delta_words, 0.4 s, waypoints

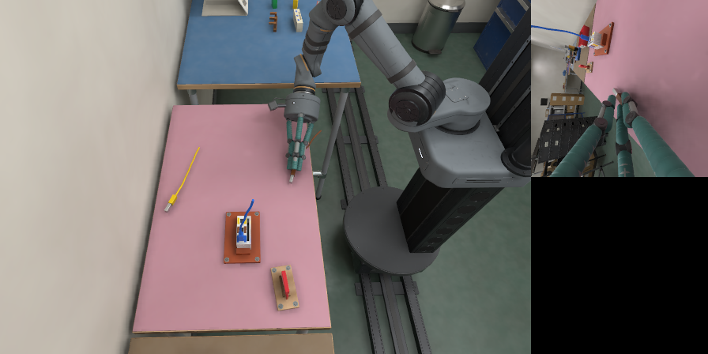R 87 791 572, -13 49 -86, -82 44 37, 14. Base. Camera 811, 0 83 56, 100 0 0

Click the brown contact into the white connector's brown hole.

R left 6 up 36 near 9 tipaway 3 ccw 5 tipleft 6 close 14 B500500500
